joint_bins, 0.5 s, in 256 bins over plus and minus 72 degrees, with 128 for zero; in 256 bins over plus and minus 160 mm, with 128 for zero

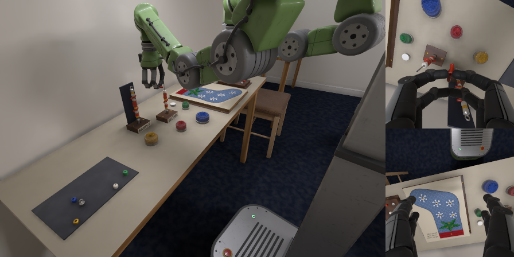R joints 8 -28 88 58 105 165 7, 451 -248 206, 0 0 -100, 0 100 0, 126, tips 18 -74 147, 18 74 147, -18 74 147, -18 -74 147. L joints -12 24 31 63 108 161 60, 585 95 178, 0 0 -100, -50 86 1, 5, tips 18 11 130, 18 -10 131, -18 -6 129, -18 6 129. Torso joints 739. Base. Camera -62 567 495, 57 -61 -55, -74 -67 -2

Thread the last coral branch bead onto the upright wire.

128 128 128 128 128 128 128 255 128 128 128 128 128 128 128 128 128 128 128 128 120 152 107 118 146 107 129 0 128 128 128 128 128 128 128 128 128 128 128 128 128 128 128 128
